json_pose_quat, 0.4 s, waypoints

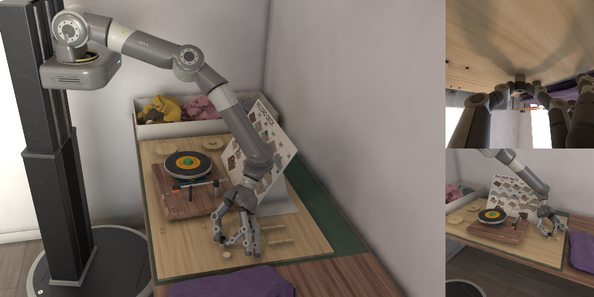R 585 -361 45, -37 -53 -76, 79 -61 3, 14, tips 0 -19 176, 30 113 166, 0 18 178, -30 113 166. Base. Camera 602 -1379 959, -3 87 -50, 100 5 3
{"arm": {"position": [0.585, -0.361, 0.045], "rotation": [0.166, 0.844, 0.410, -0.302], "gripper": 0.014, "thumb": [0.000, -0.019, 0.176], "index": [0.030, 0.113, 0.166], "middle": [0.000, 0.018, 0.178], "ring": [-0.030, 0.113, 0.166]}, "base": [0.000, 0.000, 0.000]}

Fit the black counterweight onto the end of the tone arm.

{"arm": {"position": [0.585, -0.361, 0.055], "rotation": [0.169, 0.846, 0.409, -0.298], "gripper": 0.000, "thumb": [0.000, -0.007, 0.172], "index": [0.030, 0.100, 0.174], "middle": [0.000, 0.000, 0.171], "ring": [-0.030, 0.106, 0.171]}}
